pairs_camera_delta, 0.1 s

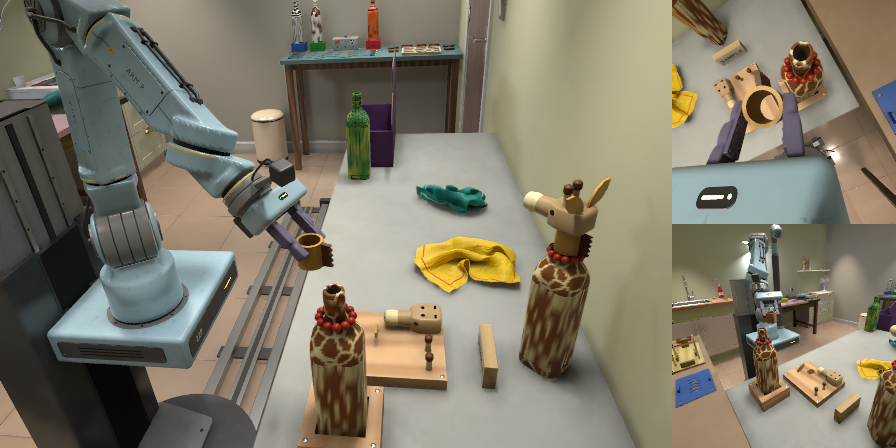R -48 35 662, 69 73 2, -45 45 -77, 38. Camera 666, -6 -87 -49

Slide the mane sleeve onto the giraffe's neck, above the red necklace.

position x=+10 y=-7 z=-24 rotation rx=-0.5 ry=-7.8 rz=-4.4 grip=-7
